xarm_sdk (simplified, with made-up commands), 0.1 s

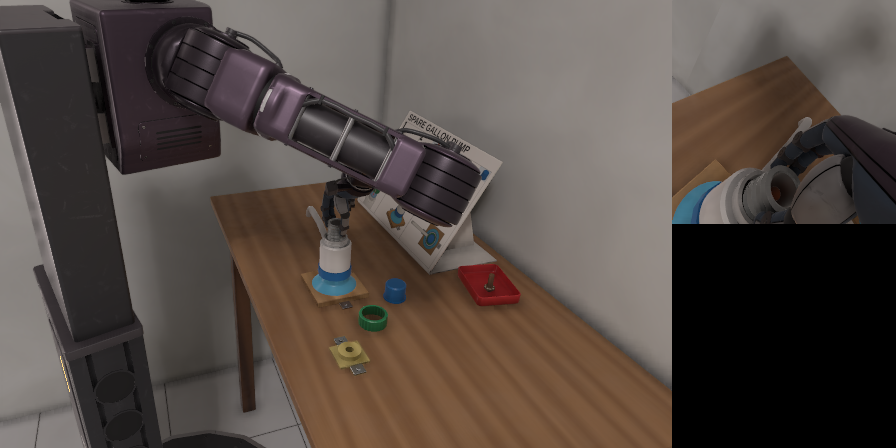R 352 -57 149, 0 0 -100, 12 99 0, 32, tips 12 16 105, 20 60 105, 5 60 105, -8 35 50, -18 34 45. Base. Camera -197 -795 637, 53 71 -47, 81 -58 3
arm.set_servo_cartesian([351.5, -56.5, 148.7, 180.0, 0.0, 173.3])
arm.set_gripper_position(334)
arm.move_thumb(12.2, 15.5, 104.6)
arm.move_index(20.2, 59.8, 105.5)
arm.move_middle(5.2, 59.8, 105.2)
arm.move_ring(-8.2, 35.3, 49.9)
arm.move_little(-18.3, 34.5, 45.3)
base.move(0.0, 0.0, 0.0)

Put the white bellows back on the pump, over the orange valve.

arm.set_servo_cartesian([351.6, -56.4, 151.4, 180.0, 0.0, 173.9])
arm.set_gripper_position(442)
arm.move_thumb(12.3, 8.5, 104.6)
arm.move_index(20.2, 67.9, 105.5)
arm.move_middle(5.2, 68.4, 105.2)
arm.move_ring(-8.2, 35.5, 50.1)
arm.move_little(-18.1, 34.5, 45.2)
base.move(-0.1, 0.0, 0.0)
